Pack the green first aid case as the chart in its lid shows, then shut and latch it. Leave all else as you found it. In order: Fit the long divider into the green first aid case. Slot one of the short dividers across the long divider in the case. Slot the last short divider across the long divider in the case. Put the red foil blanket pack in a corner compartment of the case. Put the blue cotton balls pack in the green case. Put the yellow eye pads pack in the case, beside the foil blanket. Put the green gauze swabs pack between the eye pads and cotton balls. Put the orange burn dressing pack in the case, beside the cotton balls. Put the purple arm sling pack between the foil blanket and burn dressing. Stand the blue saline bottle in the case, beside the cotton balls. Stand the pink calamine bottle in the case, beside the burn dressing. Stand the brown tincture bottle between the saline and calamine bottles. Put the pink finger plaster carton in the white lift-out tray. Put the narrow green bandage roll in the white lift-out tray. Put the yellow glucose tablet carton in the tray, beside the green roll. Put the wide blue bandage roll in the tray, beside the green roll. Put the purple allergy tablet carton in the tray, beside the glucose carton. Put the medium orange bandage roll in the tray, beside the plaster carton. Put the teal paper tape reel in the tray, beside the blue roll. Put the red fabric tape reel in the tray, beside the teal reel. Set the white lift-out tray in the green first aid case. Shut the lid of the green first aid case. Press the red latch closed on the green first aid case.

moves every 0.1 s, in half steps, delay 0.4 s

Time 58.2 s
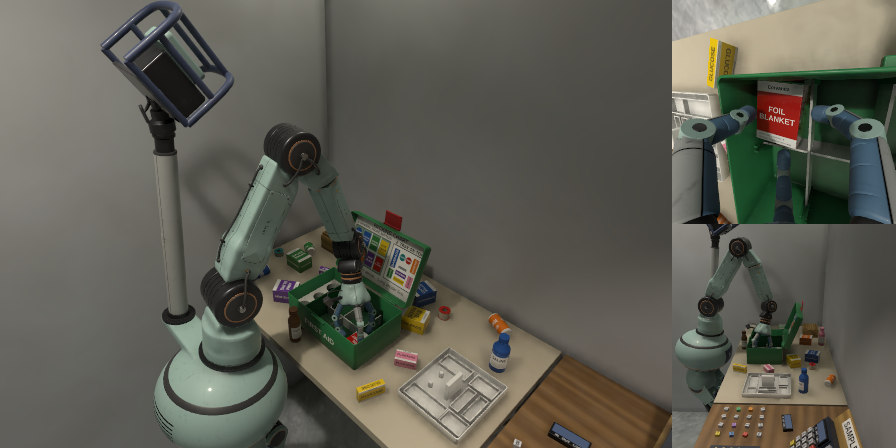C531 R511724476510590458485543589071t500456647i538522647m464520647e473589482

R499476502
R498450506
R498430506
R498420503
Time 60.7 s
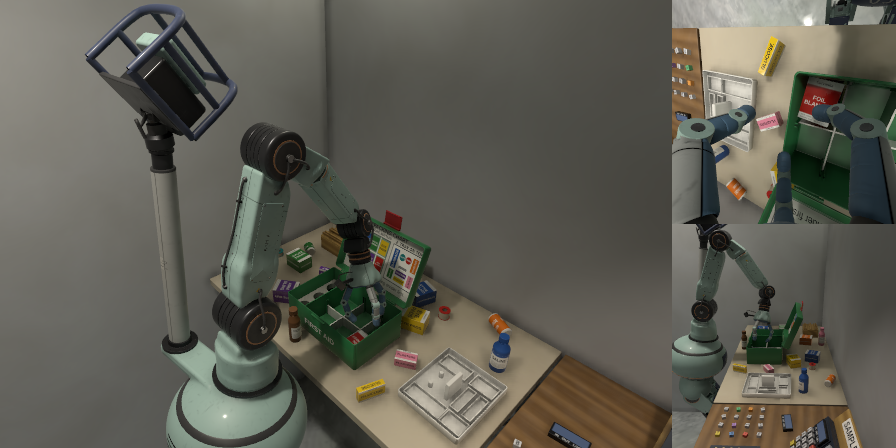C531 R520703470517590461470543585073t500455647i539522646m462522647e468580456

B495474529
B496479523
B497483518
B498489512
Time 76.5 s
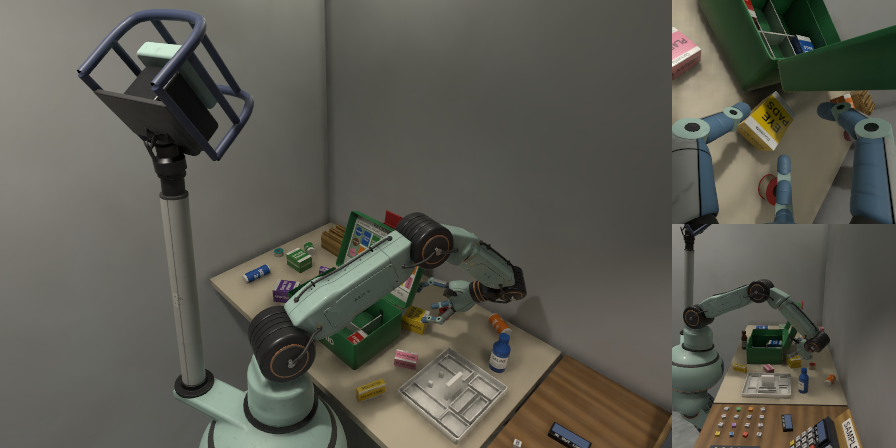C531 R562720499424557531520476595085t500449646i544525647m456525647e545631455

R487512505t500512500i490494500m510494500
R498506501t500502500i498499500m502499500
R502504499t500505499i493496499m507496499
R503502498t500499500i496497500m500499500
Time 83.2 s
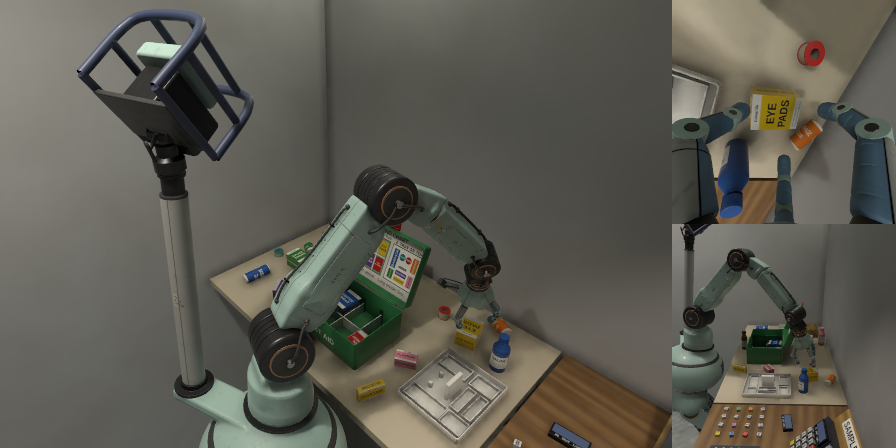C531 R593714485510597524574477563085t500449646i544525647m457525647e523599445

R500506500497494502500
hold
hold
hold
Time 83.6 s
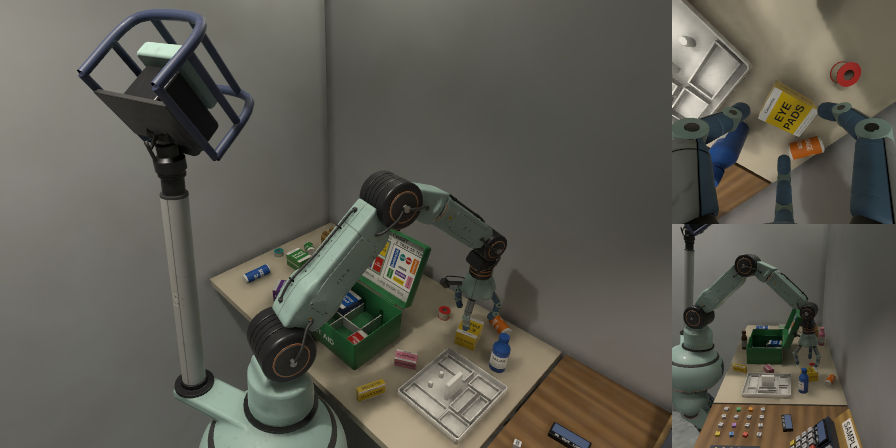C531 R593715484501600501553499585085t500449646i544525647m457525647e526605452

R501516502500502500500
R503534505498502501500
R503542505498502501500
R502542503t500501500i499499500m501499500
R501536502t500505500i494497500m506497500
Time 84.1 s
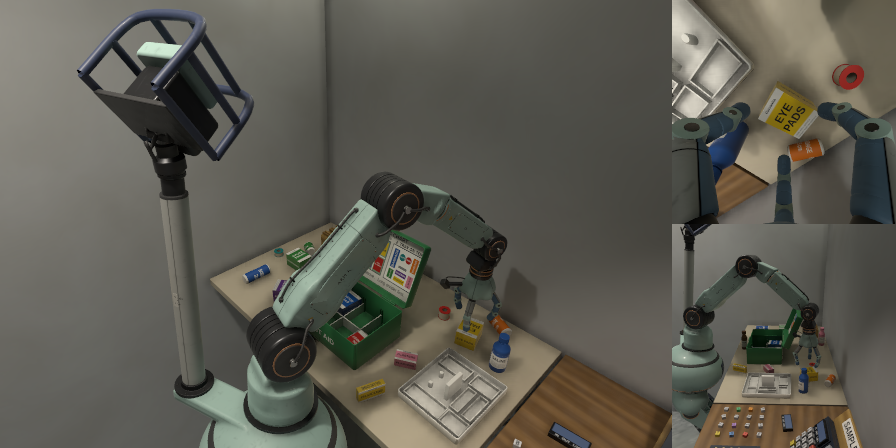C531 R593717484500600500552499585085t500449646i544525647m457525647e527606453

R500530500t500501500i499500500m501500500
R500518500t500504500i495497500m505497500
Rt500499500i501500500m499501500
hold
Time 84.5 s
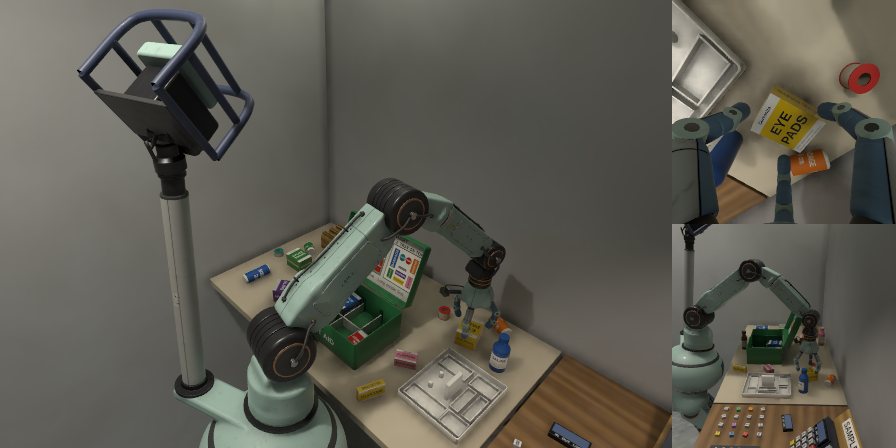C531 R594726485500600500553501585083t500450646i543525647m458524647e531611455

Rt500505500i496497500m504497500
Rt500505500i496498500m504497500
Rt500505500i496498500
Rt500505500i495498500m505497500
Rt500505500i496497500
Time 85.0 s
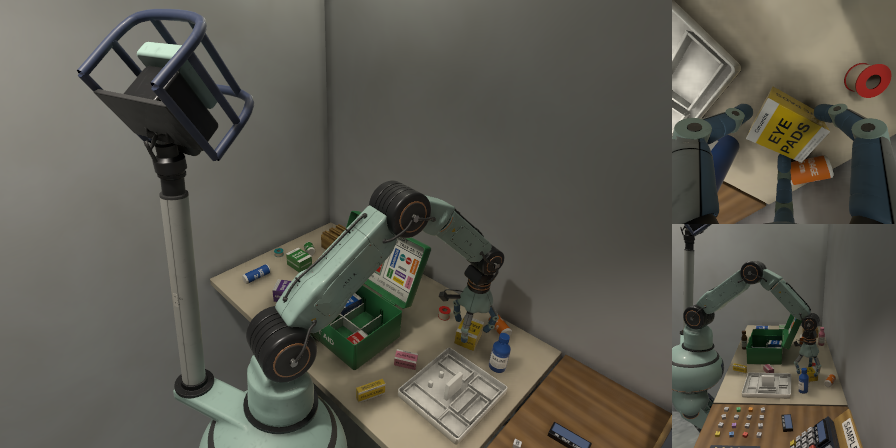C531 R594728485500600500553500585079t500452646i541524647m459524647e531612455

Rt500505500i496497500m505497500
Rt500502500i497498499m504498499
Rt500505499i492496498m508496498
Rt500506498i490495497m510495497
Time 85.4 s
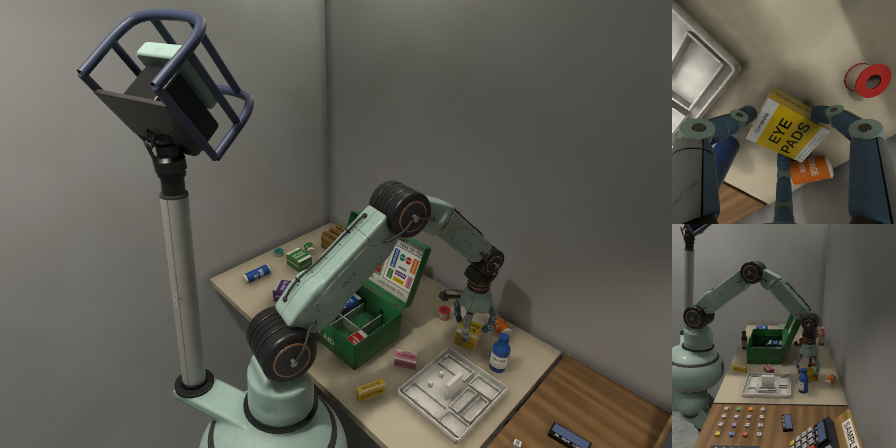C531 R594728485500600500553500585067t500458647i536521647m464521647e531612455

Ri490496498m509495498
Rt500505499
hold
Rm509496498
R500496500m509497498
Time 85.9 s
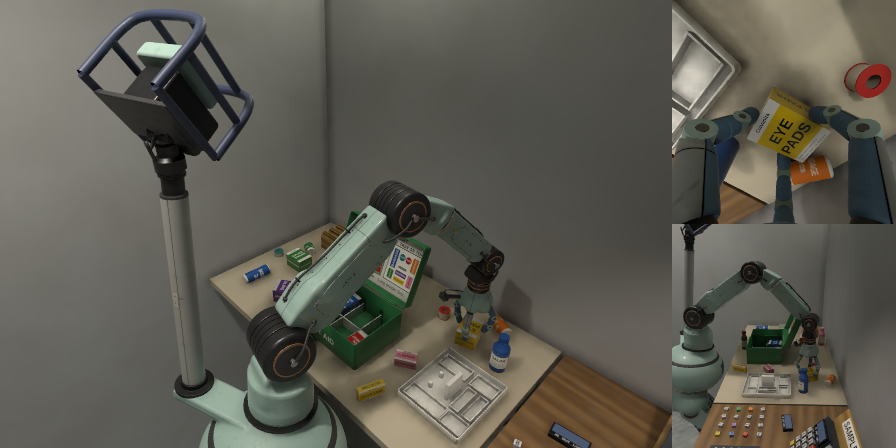C531 R594728485500600500553500585064t500460646i535520646m466519647e531612455

R497478499
R493458497
R478442487
R459434478
R439426469
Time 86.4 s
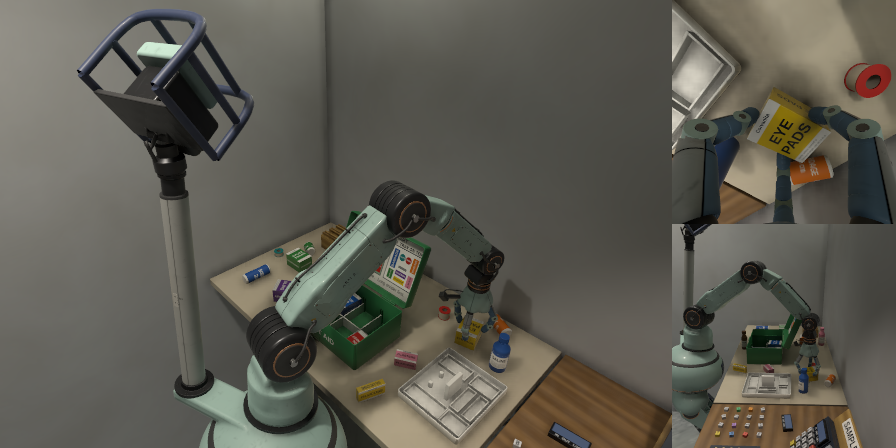C531 R594728485500600500553500585063t500460646i535520646m466519647e531612455

R426422463
R421422461
R416422462
R409430473
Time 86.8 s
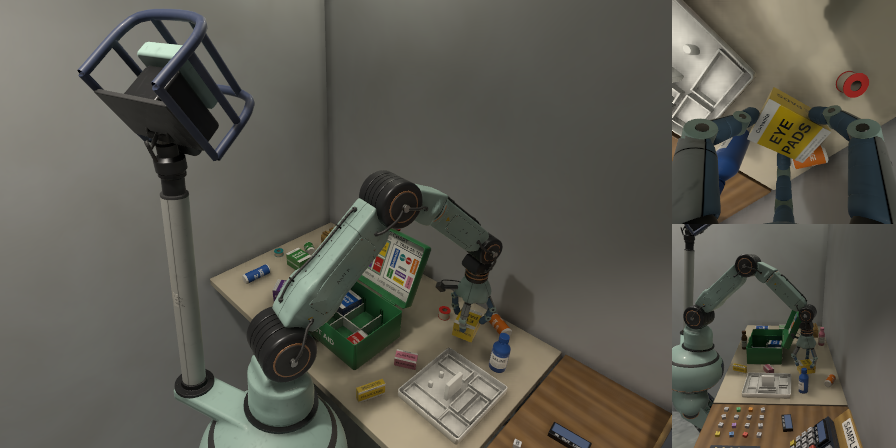C531 R587714481500600500553500585063t500461646i535520646m466519647e520599450

R399440488498502501500
R392464511489510493500
R387486533478520483500
R391506552478524478500
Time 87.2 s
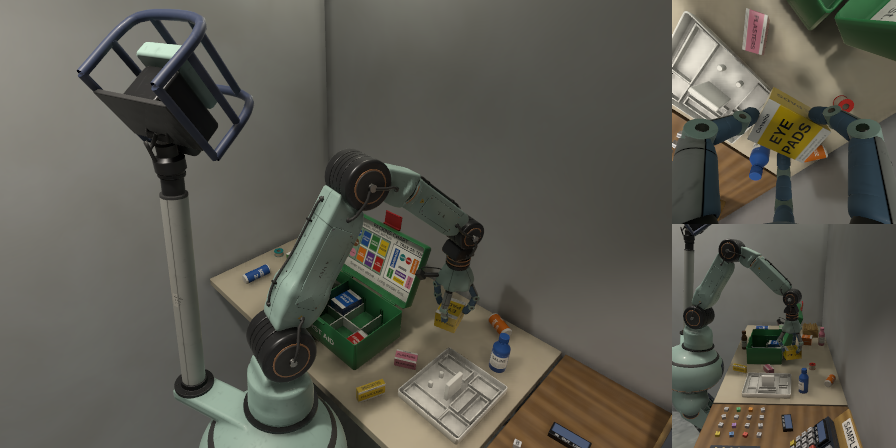C531 R572699474501600500553499585063t500461646i535520646m466519647e506588443

R400520563479522477500
R412526562481520481500
R418526558485518483500
R436522545489514486500i490497498
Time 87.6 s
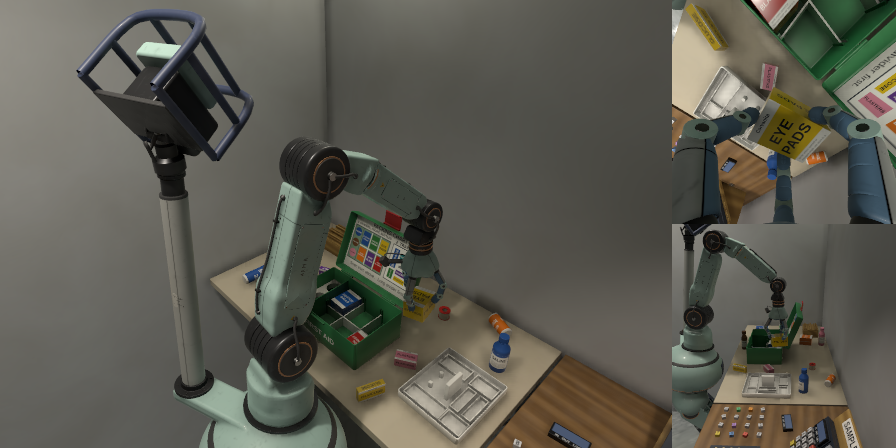C531 R546691477510599490561502579063t500461646i535520646m466519647e485579437

R459514529494508490500
R479508515
R495502503500502500500
R500500500501502502500
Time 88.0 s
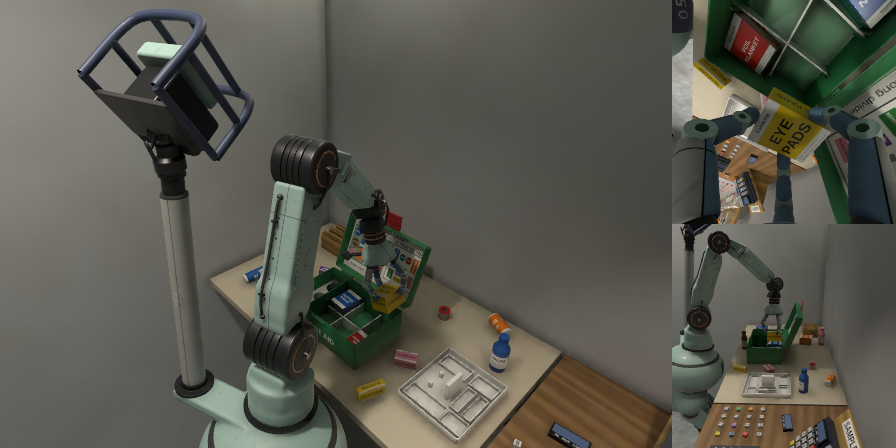C531 R529695489521595476571502570063t500461646i535520646m466519647e484581444

hold
Rm510497498
hold
hold
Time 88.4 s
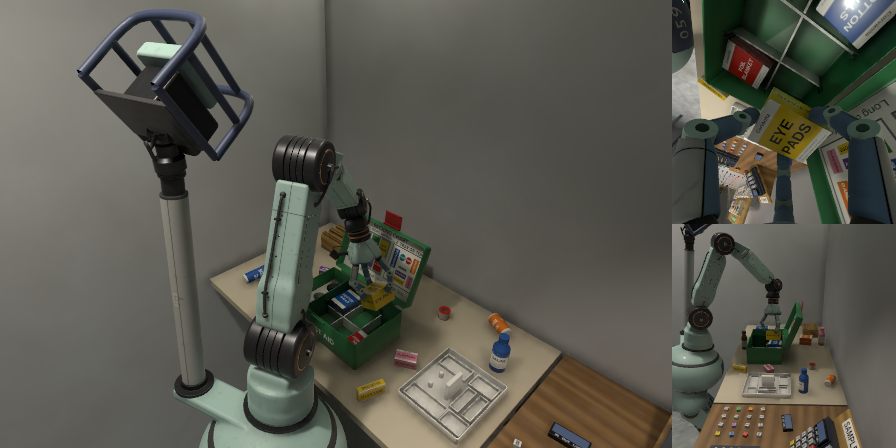C531 R523697493525593472574501567063t500461646i535520646m466519647e483583448

R502522496500498500500
R503546493
R507560491498498501500
R508566490
R508568490
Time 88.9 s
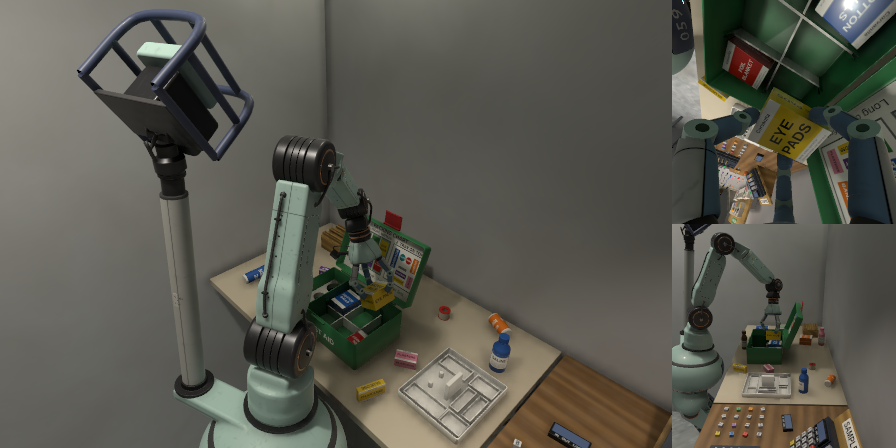C531 R523698493524593473574501567063t500461646i535520646m466520647e484583449

R508566490
R505556492
R504546495
R503526498
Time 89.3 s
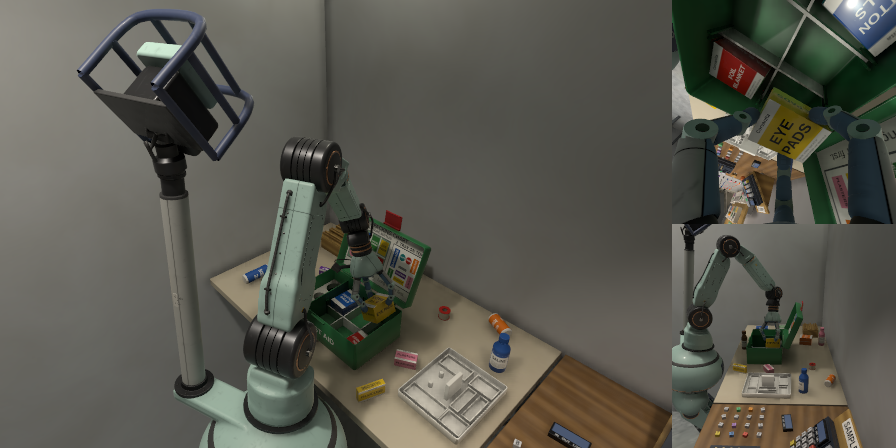C531 R524712491524593472573502568063t500461646i535520646m466520647e488588457

hold
hold
hold
Rt500502499i495499499m505499499
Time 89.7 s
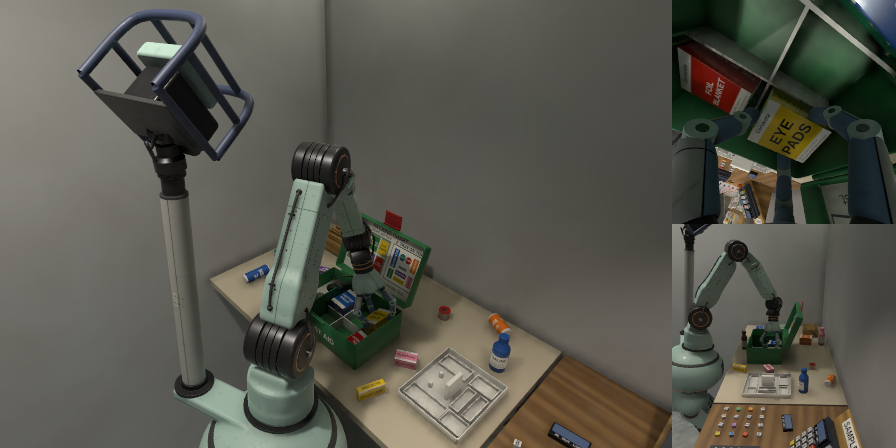C531 R526722489524593472573502568063t500461646i535520646m466520647e491591463

Rt500501500i499500500m501500500
Rt500498500i502501500m498501500
Rt500496500i503502500m497502500
Ri502501500m498501500
hold
Rm498501500
